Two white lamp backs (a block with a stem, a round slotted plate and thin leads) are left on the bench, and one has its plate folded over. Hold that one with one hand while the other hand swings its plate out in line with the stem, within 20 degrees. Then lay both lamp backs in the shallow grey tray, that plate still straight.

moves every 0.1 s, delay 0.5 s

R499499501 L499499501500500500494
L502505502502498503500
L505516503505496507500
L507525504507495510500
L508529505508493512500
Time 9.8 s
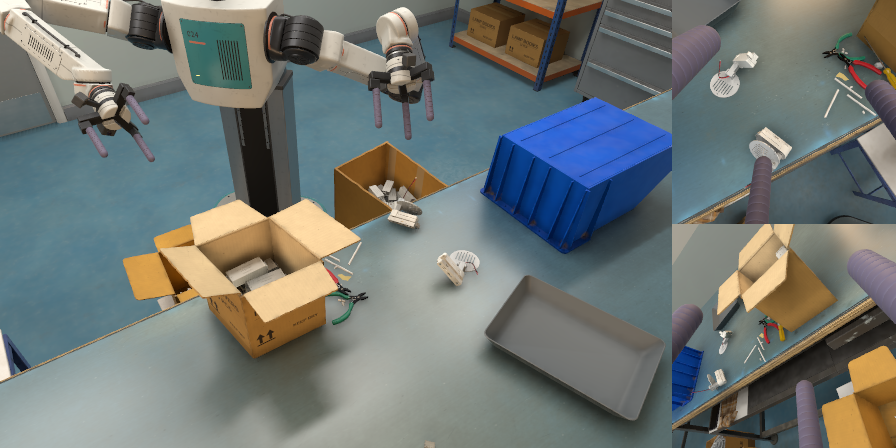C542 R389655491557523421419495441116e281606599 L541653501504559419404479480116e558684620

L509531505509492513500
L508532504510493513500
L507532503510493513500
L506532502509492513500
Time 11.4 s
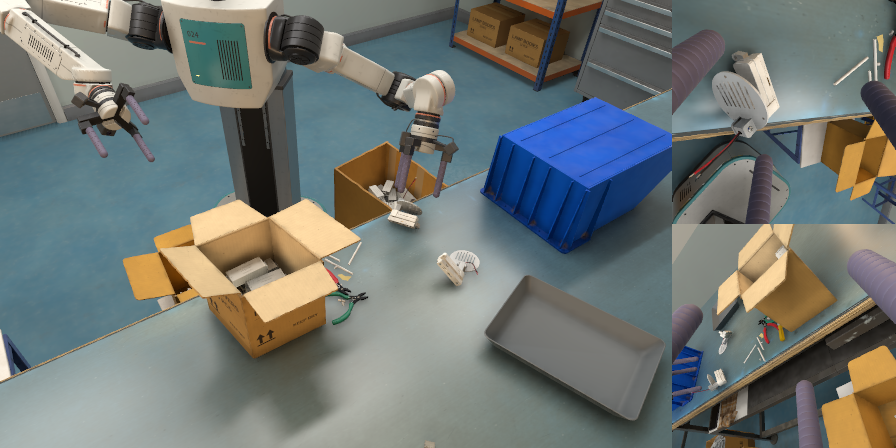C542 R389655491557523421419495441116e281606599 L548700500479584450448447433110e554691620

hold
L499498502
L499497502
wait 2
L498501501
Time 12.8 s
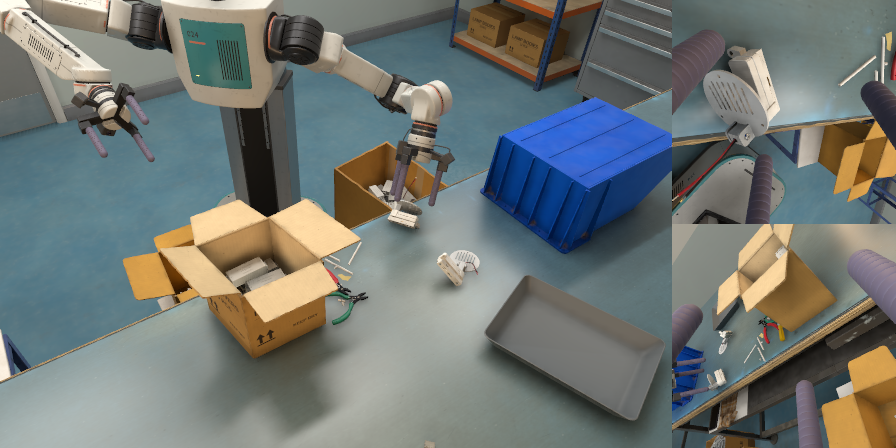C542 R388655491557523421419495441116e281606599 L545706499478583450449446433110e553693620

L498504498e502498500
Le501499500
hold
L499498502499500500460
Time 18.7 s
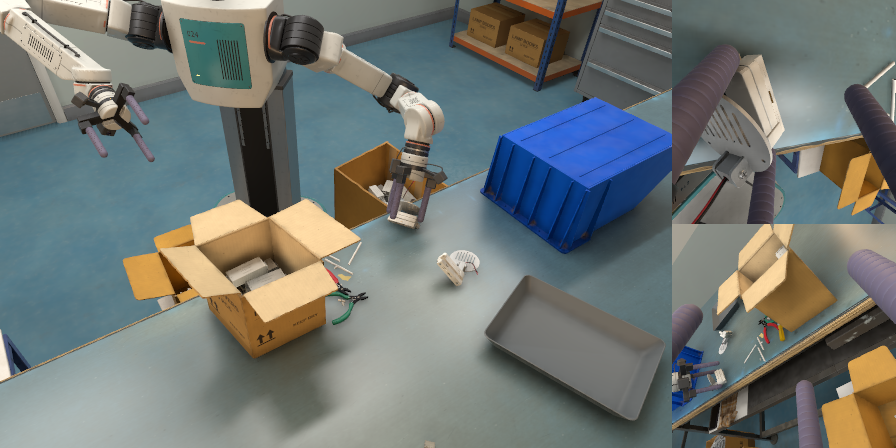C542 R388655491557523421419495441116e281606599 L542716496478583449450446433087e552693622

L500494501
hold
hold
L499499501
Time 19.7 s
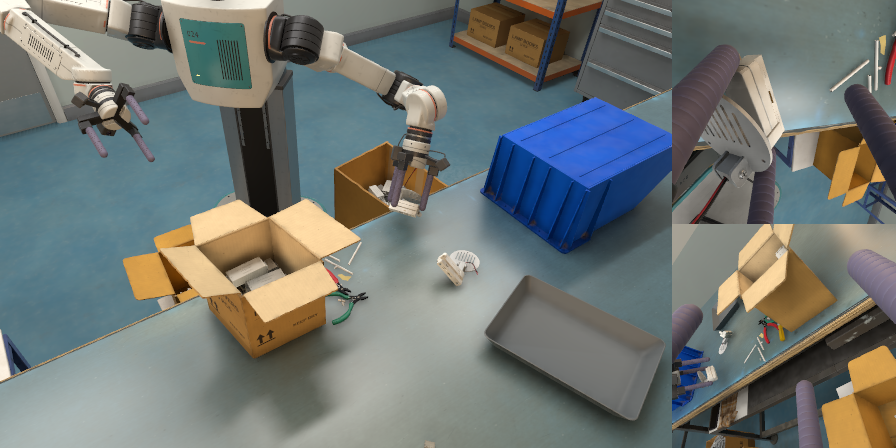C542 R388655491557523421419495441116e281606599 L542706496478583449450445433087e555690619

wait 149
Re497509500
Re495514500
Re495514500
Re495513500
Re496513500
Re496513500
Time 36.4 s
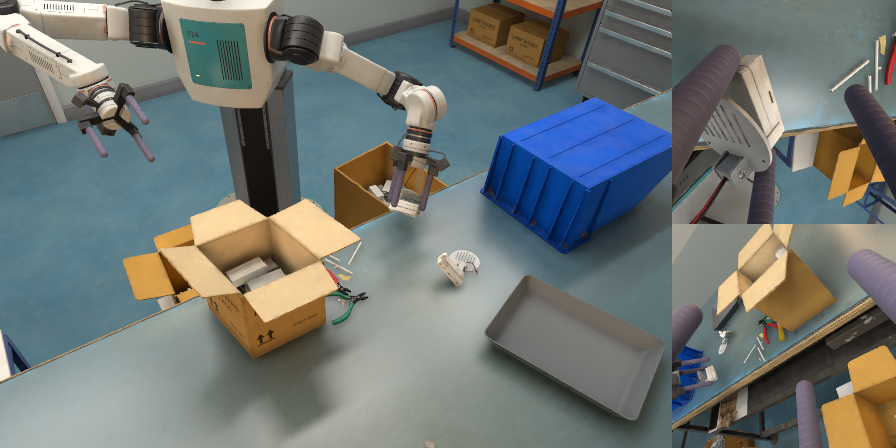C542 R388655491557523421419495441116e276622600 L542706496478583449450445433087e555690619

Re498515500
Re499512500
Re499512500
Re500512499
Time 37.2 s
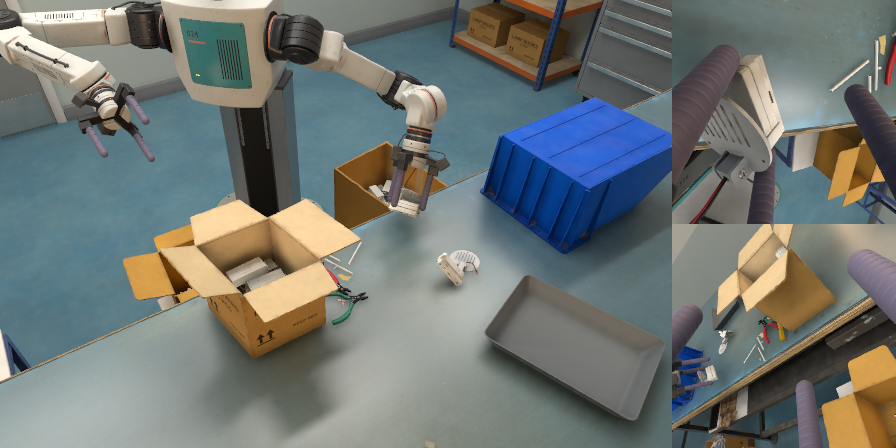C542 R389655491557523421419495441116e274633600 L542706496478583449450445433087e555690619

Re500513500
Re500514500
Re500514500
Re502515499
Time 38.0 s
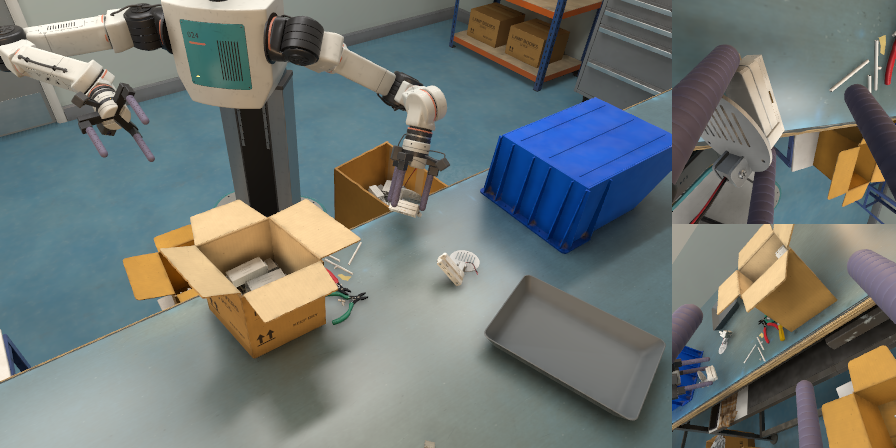C542 R389655491557523421419495441116e274644600 L542706496478583449450445433087e555690619

R513462500488498513460 L498485495512487502500
R519465500488498514460 L496487494512487503500
R524470500487499514467 L496488493512486503500
R529476501487499514500 L496489492512486503500
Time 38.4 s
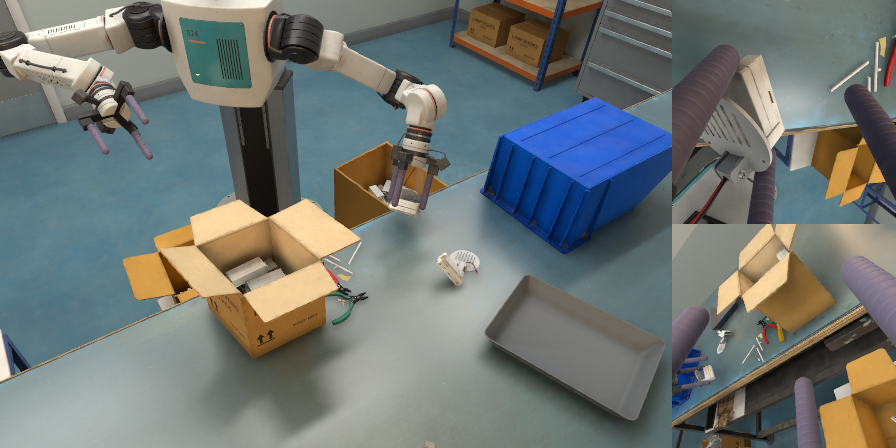C542 R389653491556522421420490441094e274647600 L542705496479584451453447430087e556688618

R533481501488498514500 L496490491512487503500
R535485500487498514500 L495490490512487503500
R537490500487498514500 L495491490511486503500
R538495500488498514500 L495492490511486502500
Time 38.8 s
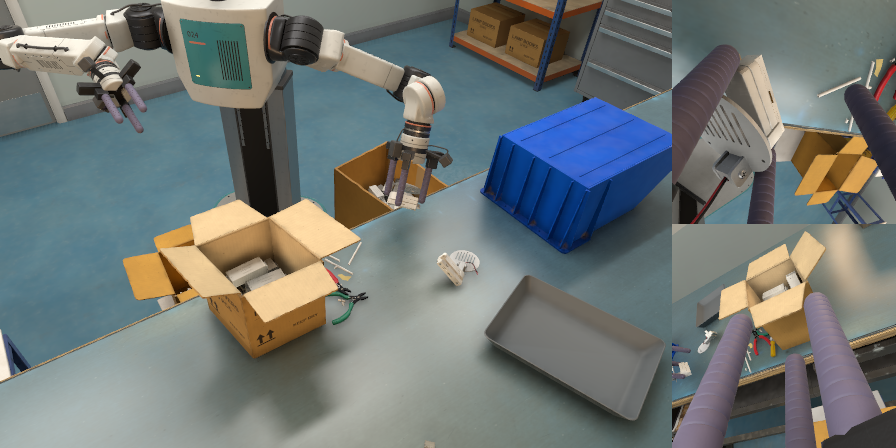C542 R394637491554519418426465443035e276639593 L542700493483591462470459414087e563679608

R538498500488499513500 L494492490511487503500
R537500500487499513500 L494492490512487503500
R537502500487498514500 L494492489512487503500
R537504500488498514500 L494492489511486503500
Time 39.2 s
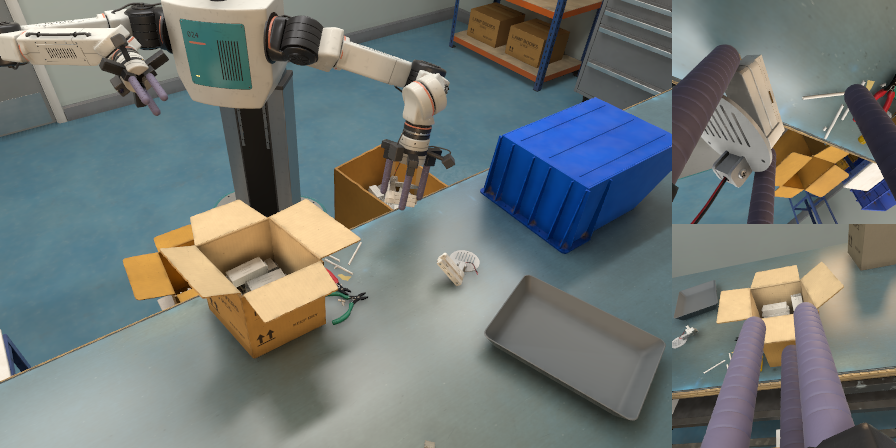C542 R409629491553513416438439451027e284631579 L540696489484596477492475403087e567668594

R537506501488498514500 L493492489511486503500
R537507501488498514500 L493493489511487503500
R537508500488498514500 L493493489511487503500
R537510499488499514500e537493478 L493493489511486503500
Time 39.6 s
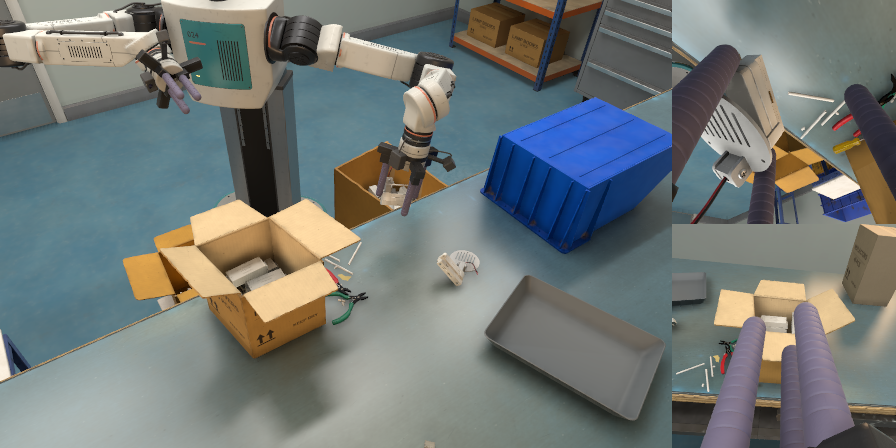C542 R426628490553508415454419464027e297625565 L538693484483598491513493401087e569656582

R536511500487499513500 L493493489511486503500
R536512500487498513500 L493493488511487503500
R535512500488498514500 L493493489511487503500
R534513500488498514500 L493494491510488503500
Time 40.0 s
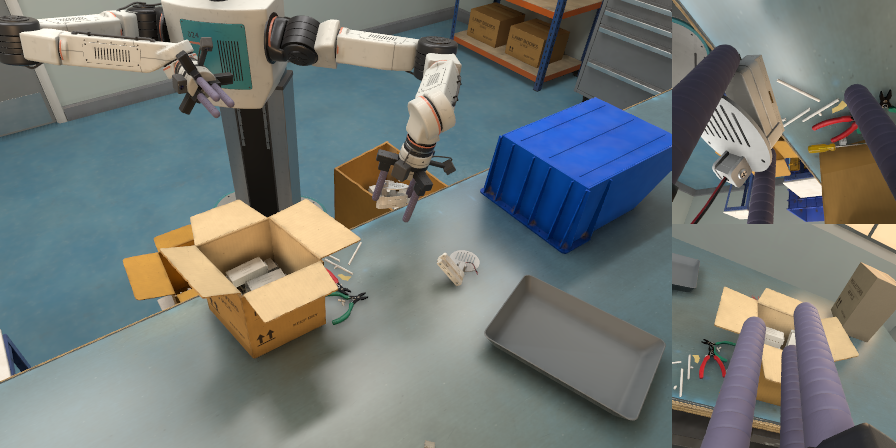C542 R443631490554503416474406480027e312619554 L535690478479598505534512407087e567640571

R535514500488498514500 L495495493508490502500
R535515500488498514500 L497496496504495501500
R534516500488498514500
R533517500488498514500e536507492
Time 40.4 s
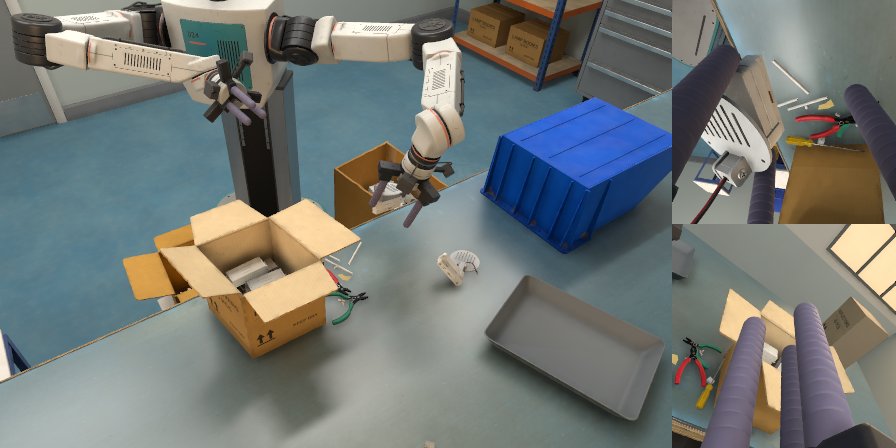C542 R460636490556498417494400499027e329615546 L533688472471594517551530420087e561626560

R533518499488498514500e534513492
R532519498488499514500e537509495
R532519498488498514500
R531521499488498514500
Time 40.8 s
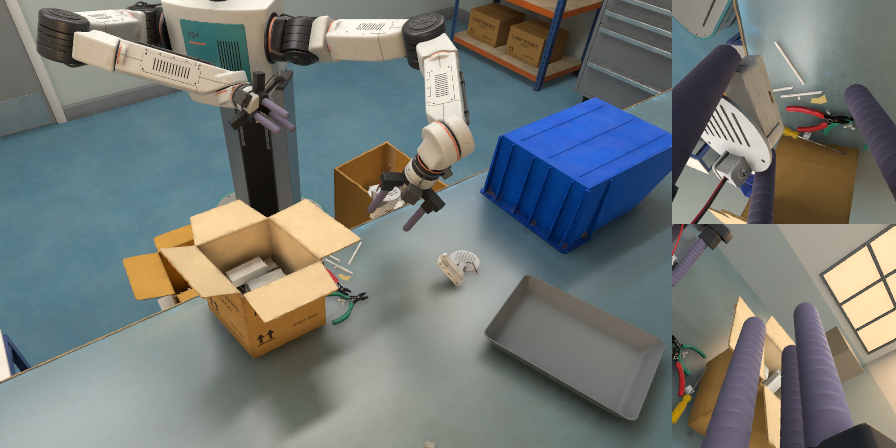C542 R476643489559494420515403518027e347612542 L531687468465591524561541432087e555621552

R530522498488498514500e534513499
R530523498488498514500e527524497
R528524497488498514500e522532496
R526526496488498514500e517538496
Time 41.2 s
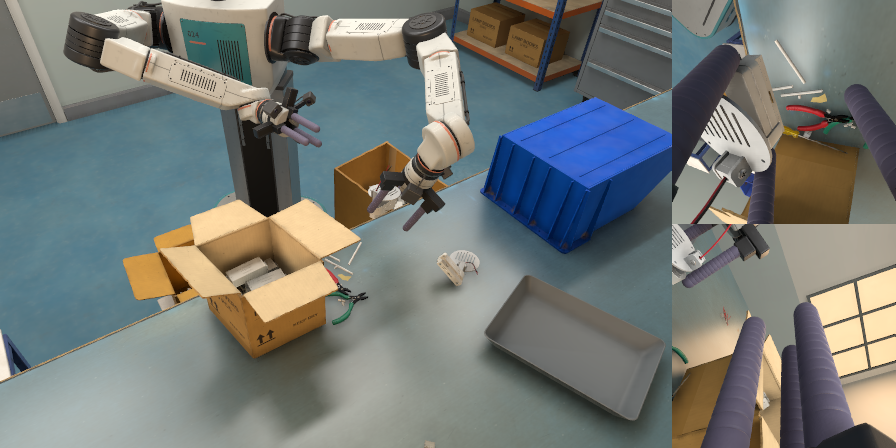C542 R492651488563492422534414537027e363614540 L531687468465591524560541432087e556621552

R522527495488499514500e515538498
R517526495490499512500e512537499
R512522496492498509500e505535499
R505512498496499505500e501522500
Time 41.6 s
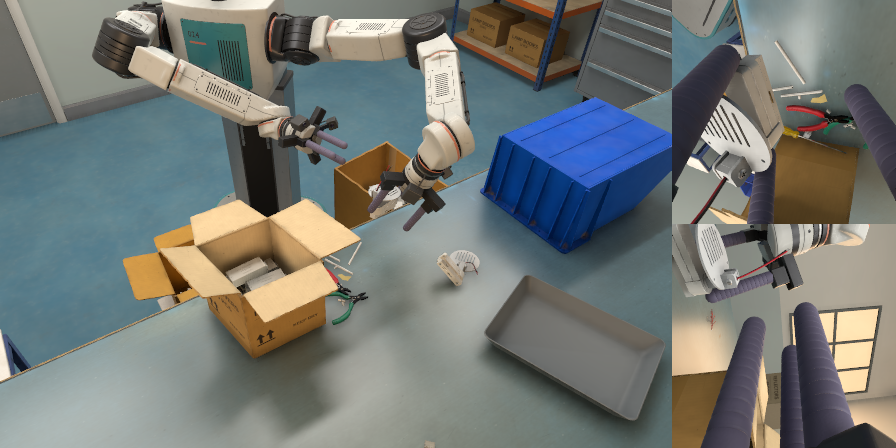C542 R506662487567490426549432554027e377619540 L531687468465591524560541432087e556621552

R500504501499500502500 L499499502
hold
hold
hold
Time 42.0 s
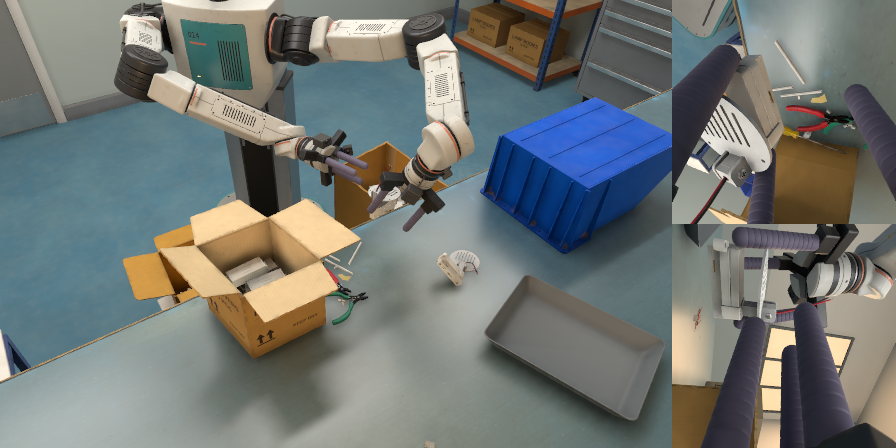C542 R517674485570491429560454565027e384635539 L531687468465591524560541432087e556621552

hold
R498497501
R498497502
hold
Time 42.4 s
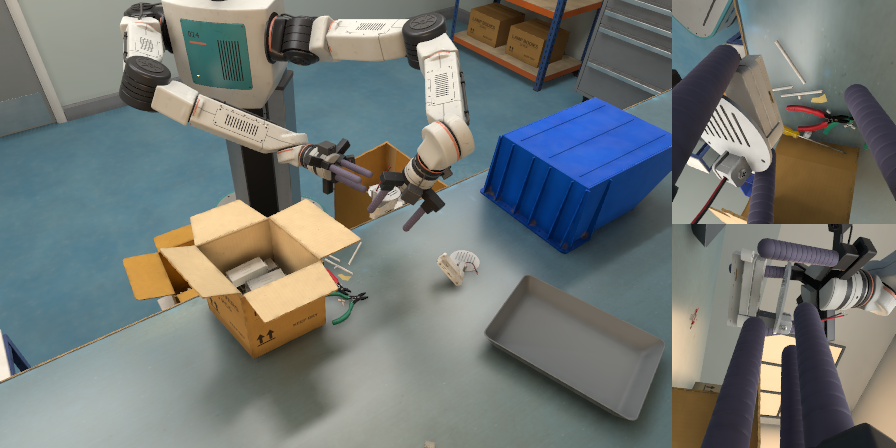C542 R518677484571491430561459568027e384640539 L531687468465591524560541432087e556621552

hold
L500498502
hold
L499498502
hold
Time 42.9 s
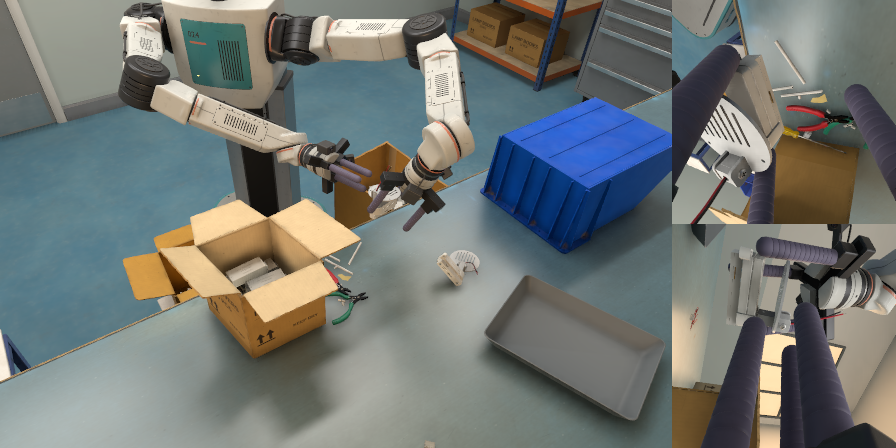C542 R518677484571491430561459568027e384640539 L531687468465591524560541432087e556621552

hold
hold
hold
hold
hold
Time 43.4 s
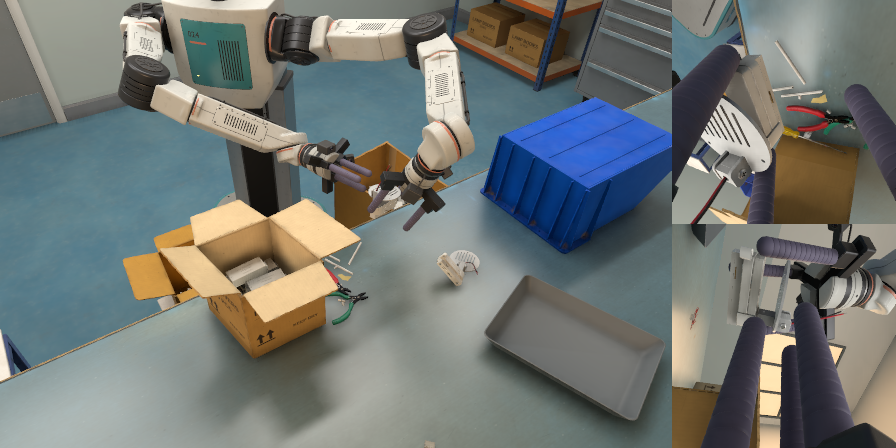C542 R518677484571491430561459568027e384640539 L531687468465591524560541432087e556621552

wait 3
R505498494e502516501
R511497488500501499500e505535502
R512498487e505540504
R510498490e503543506
R508496492500501499500e503541509
R505498494e507536509
R502499497e504522506
Re502509503
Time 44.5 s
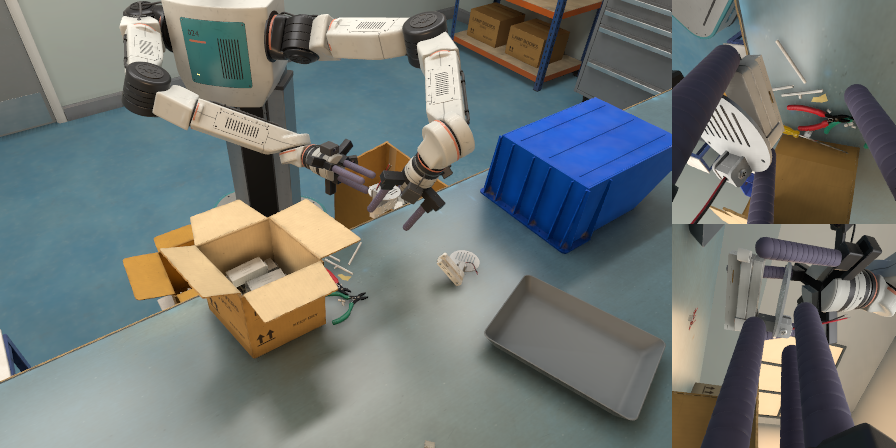C542 R521676481570491430562459567027e385646539 L531686468465591524560541432087e556621552

hold
R499498501499500500483
hold
hold
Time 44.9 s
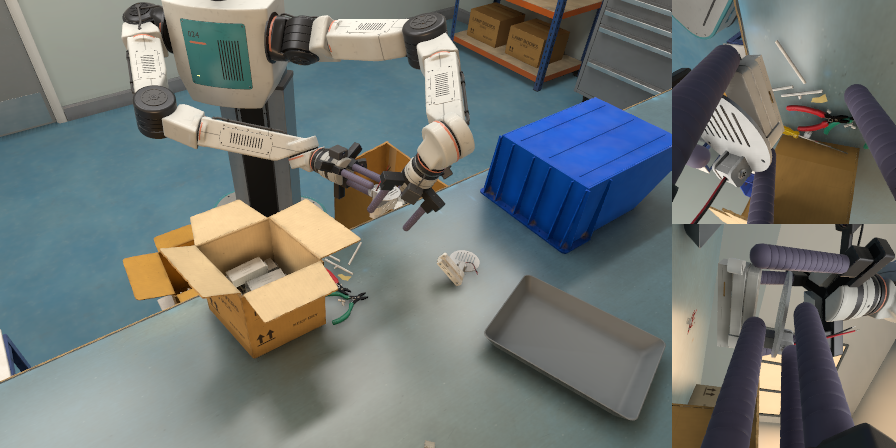C542 R525676477569491429562458566027e386663542 L531687468465591524560541432087e556621552

hold
R499498502501500500497
R499498502503500497500
R499497502505499494500
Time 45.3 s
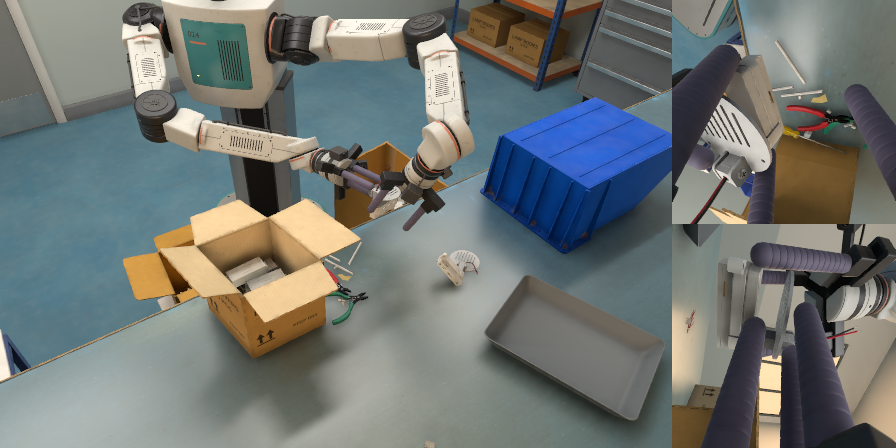C542 R525676476570491429562458566026e386665543 L531687468465591524560541432087e556621552

R500496502508499491500
R500494502511499488503
R499494503512498486500
R499493502512498486497
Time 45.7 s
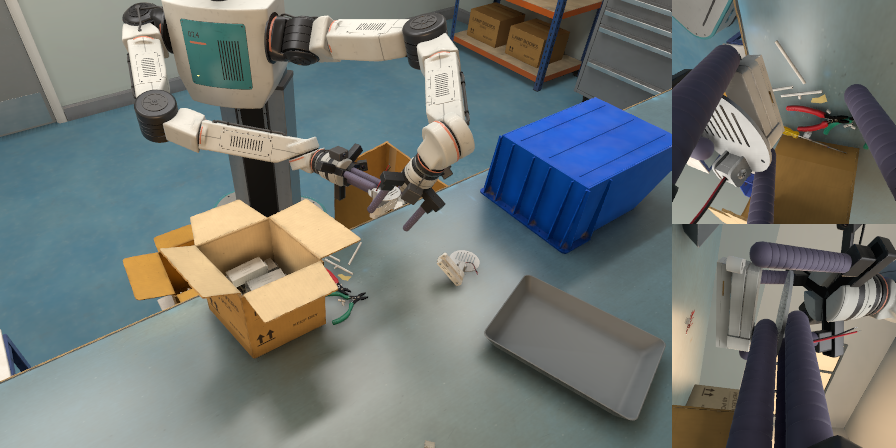C542 R525676477570491429562458566009e386665543 L531687468465591524560541432087e556621552

R499493503512498486500
R499492503512498486500
R499493502512498485500
R498492502512498485500e502505502
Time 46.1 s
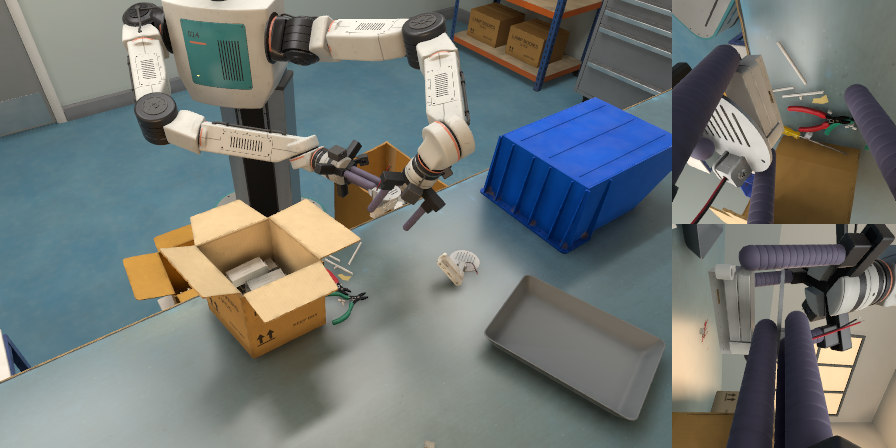C542 R525675477569491429555443561012e385668544 L531686469465590525560542432087e555621551

R498492502512498485504e501503501
R498492501512498485500e502502501
R497493501513499485500e501501501
R497493501512499485500
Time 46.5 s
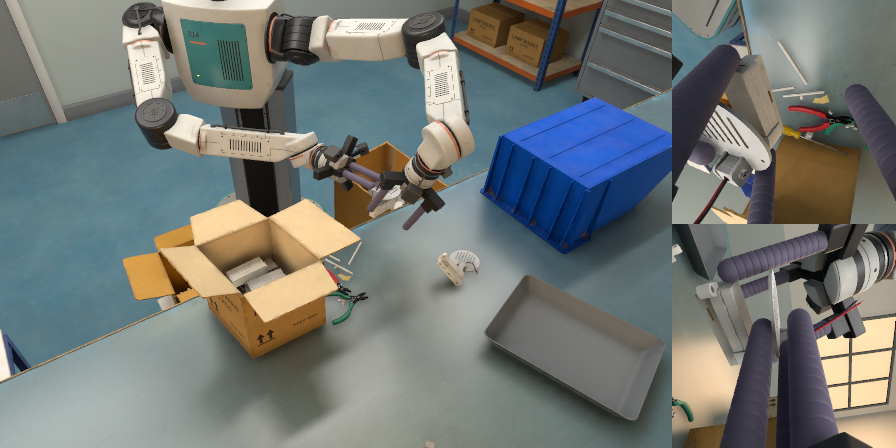C542 R525674477570491429541423549014e385672545 L531686469465590525560542432087e555620551

R496494500512498485500
R496494500512498485500
R496494499512499486500e502508504
R496494499512499486500e501502501
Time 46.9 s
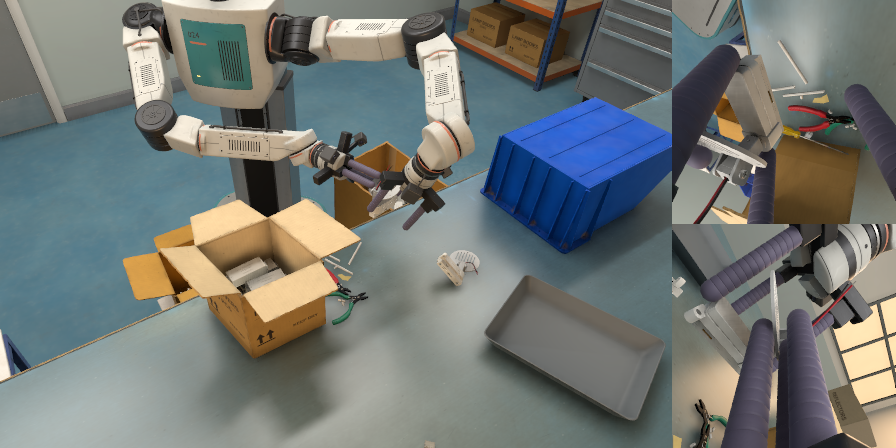C542 R525672477570491429522408534013e384673545 L531686468465590525561542432087e555620551

R495495499512499485500e501506503
R495495499512499485500
R495495498513499485500e502509505
R494496498513499485500e501504502
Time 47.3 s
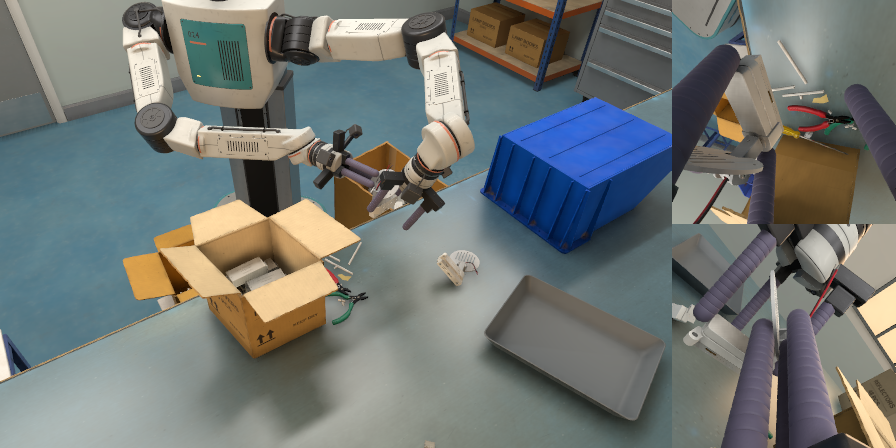C542 R524670476570491429502401515013e384677547 L531686468466590525561542433087e555620551

R494496498512499485500e501507504
R494496498512499485500
R494497498512499486500e503509505
R494498497512499486500e501504502
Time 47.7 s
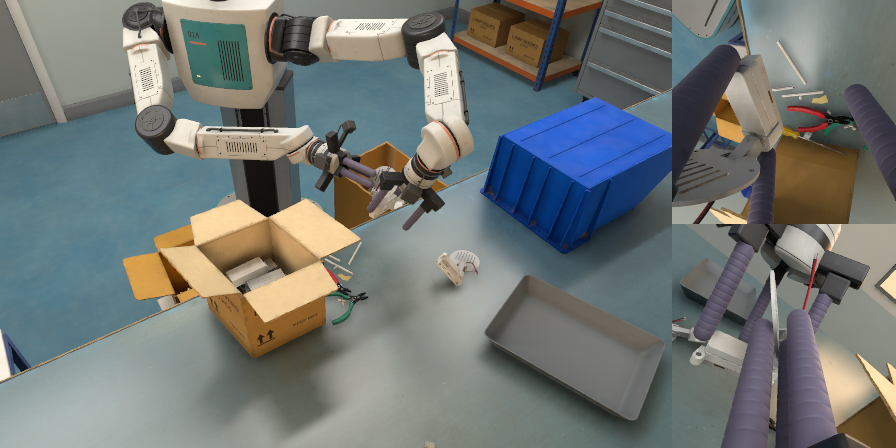C542 R523669475570491429483402496013e383678547 L531686468466591525561542433087e555620551

R495498497510500488500
R495498498507500491514
R496498499504501495500
R497499500
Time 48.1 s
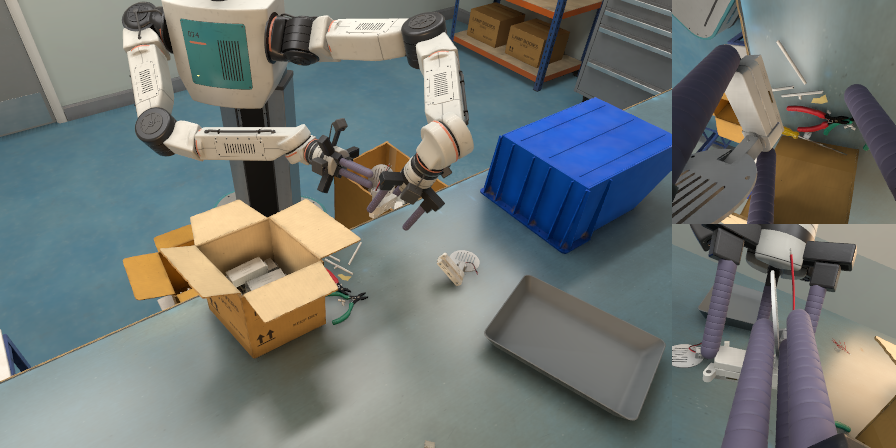C542 R522668474570491429464410476013e383681548 L531686468466591525561541433087e555620551

R499499502500500499500
hold
hold
hold
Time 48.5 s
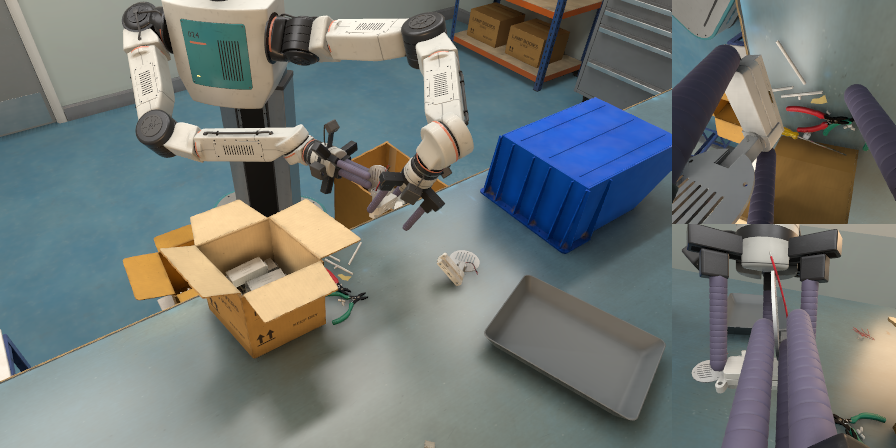C542 R521667473570491429452421463017e382682549 L531686468466591525561541433087e555620551

hold
hold
R499499501
hold
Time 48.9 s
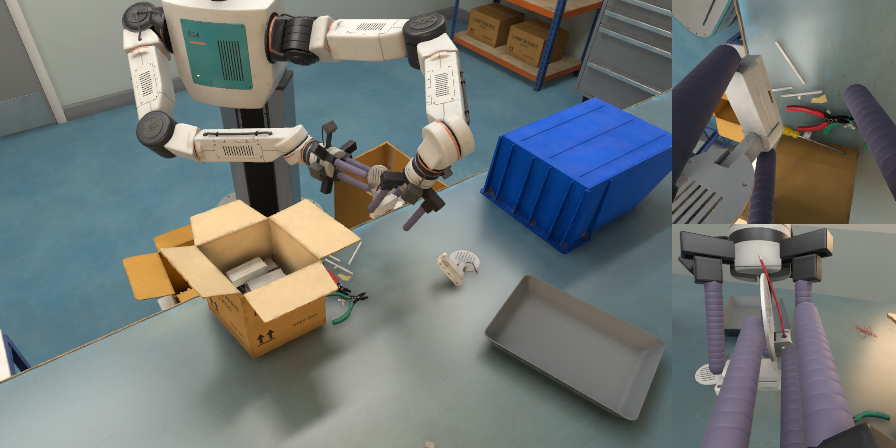C542 R520667473570490429450422462027e382683549 L531687468465591524561541432087e556621552

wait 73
R489500511
R477501521 L501498500499500500500
R468503525502501501500 L511498492495502497500
R464504526504501503500 L523499482491504493500
R460504525507501506500 L532501475488505491500
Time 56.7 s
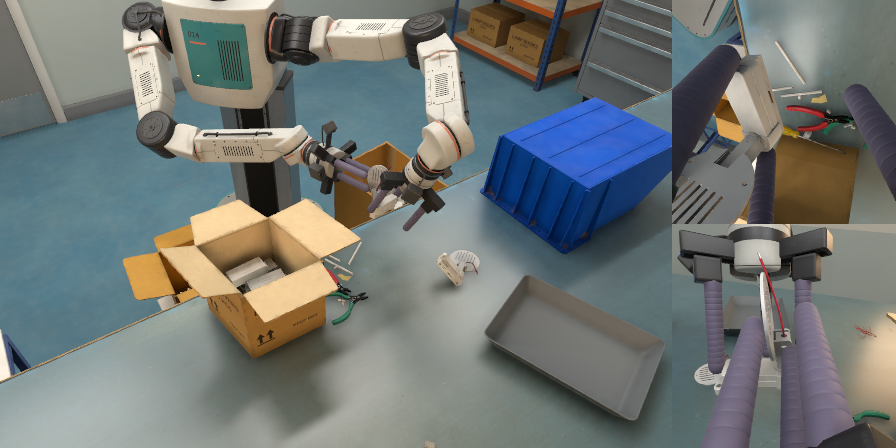C542 R520667473570490429450422462027e383683550 L531687468465591524561541432087e556621552

R458506524510501509500e455478490 L538502473486505489500
R456507524511501510500 L540503472485505489500
R455507523511501511500 L540503473485506489500
R453507521511501511500 L541504473485506488500
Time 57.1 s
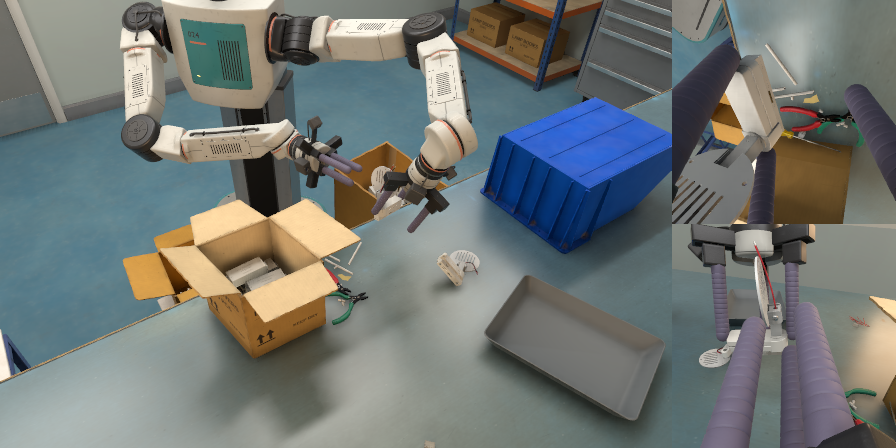C542 R509669481569493428451422461027e372685549 L535687465469593520560536429087e556621552

R452507521512502511500e460467499 L541504473485505488500
R452507520512502511500e463471503 L541504474485505489500
R452507520512501511500 L541504474485506489500
R451507519512501510500 L540505474485506489500
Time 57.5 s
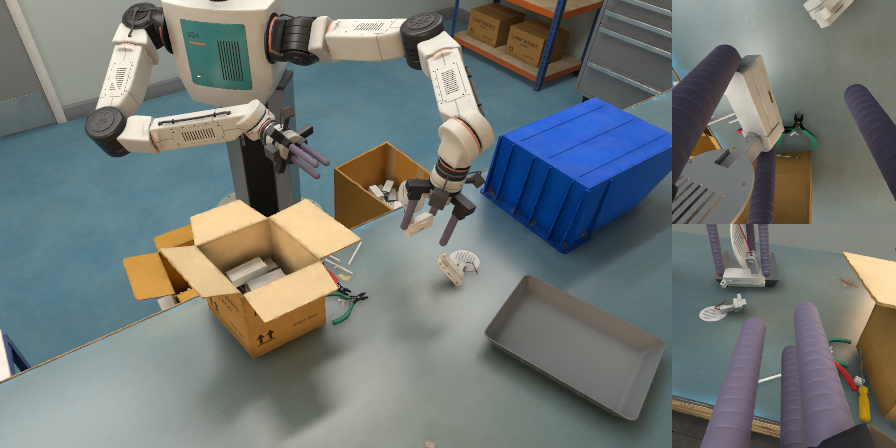C542 R490672491568512427461423450027e352677544 L552688453484599503558512419087e554620550

R451506518512502510500 L540506474485506488500
R450506518512502511500e467472513 L540506474484505488500
R450506518512502511500e467476516 L540507474484505489500
R450506518512501511500e470475518 L539508475485506489500
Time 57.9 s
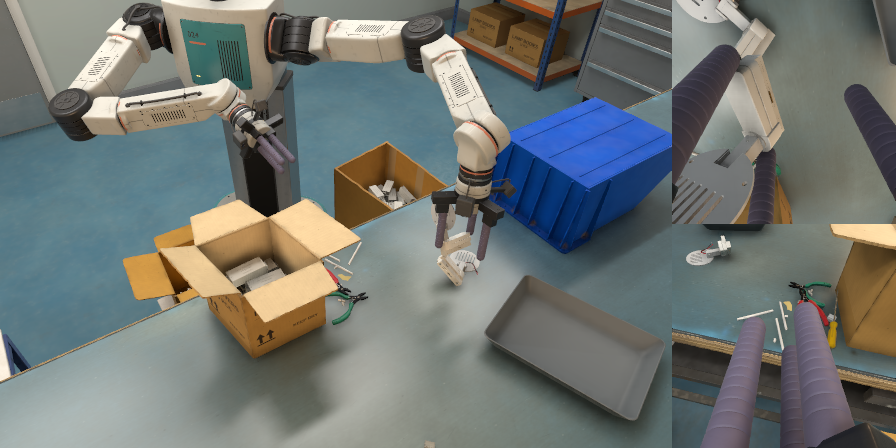C542 R469675499562535430472426439027e334664544 L570691442501599483550485415087e555622550

R451505517512501511500e472477519 L538509475485506489500
R459504514510501509500 L536511477485505489500
R469503511508501507500 L533511479486505490500
R481502507 L528513482487505491500e491516486
